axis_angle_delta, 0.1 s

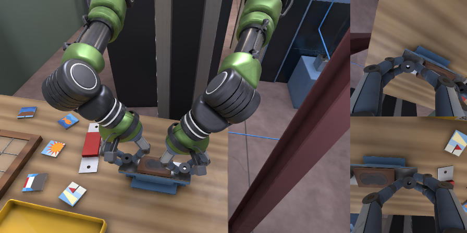R 477 -200 79, 1 0 -100, -8 -100 0, 20, tips 0 -19 144, 12 18 146, -12 17 146. L 511 -60 77, -1 1 -100, 13 -99 -1, 20, tips 0 19 145, 12 -18 146, -12 -17 146. Base. Camera 788 -119 558, -68 7 -73, 7 100 4

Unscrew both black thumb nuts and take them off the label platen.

right position: -0.1 0.0 0.0; rotation: 0.01 0.02 1.00 31.3; gripper: 0.5; thumb: 0.0 1.1 -0.4; index: 0.0 -0.8 -0.2; middle: 0.0 -0.8 -0.2
left position: 0.2 0.0 0.0; rotation: 0.00 -0.02 1.00 31.2; gripper: 0.6; thumb: 0.0 -1.2 -0.4; index: 0.0 1.0 -0.3; middle: 0.0 0.7 -0.2
base: 0.0 0.0 0.0
